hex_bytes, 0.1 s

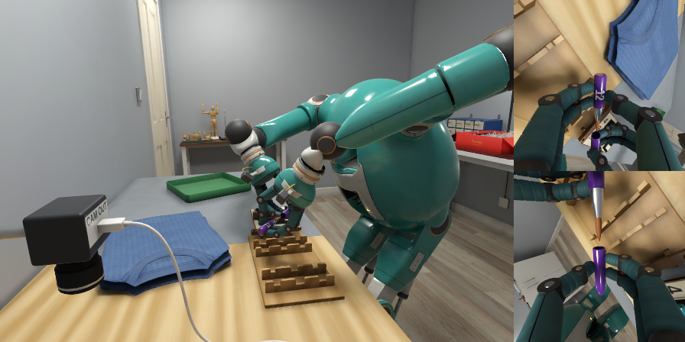R 64 268 753, 49 82 -30, -71 58 41, 11, tips 0 -13 145, 12 15 147, -12 14 147. L 16 268 658, -50 82 29, -70 -58 41, 11, tips 0 14 145, 12 -14 147, -12 -14 146. Base. Camera 365, -1 21 98, 100 4 0

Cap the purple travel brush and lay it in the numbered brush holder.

867800800800800800FFA80080080080080D8008008008007957F57FA800800800FFF8008008008007F3800800800800800800800
